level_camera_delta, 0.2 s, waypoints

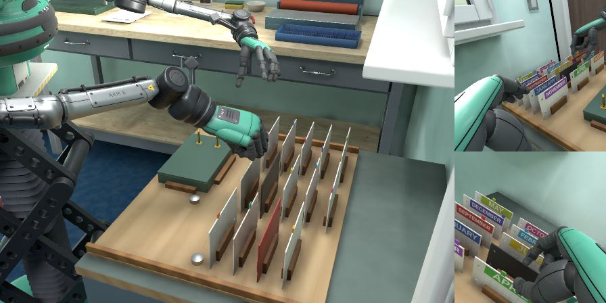R 44 450 739, 24 94 25, 96 -20 -18, 10, tips 22 29 124, 21 65 126, 6 43 74, -10 40 67, -21 39 61. L 64 443 1108, -11 78 -62, -59 45 67, 96, tips 15 12 123, 21 -106 124, 4 -106 125, -13 -107 122, -28 -104 102. Base. Camera 580, 0 52 86, 100 0 0

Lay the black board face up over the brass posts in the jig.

R519505470505518501499t501500500i500500500m500500500r500500500l500500500 L500500500
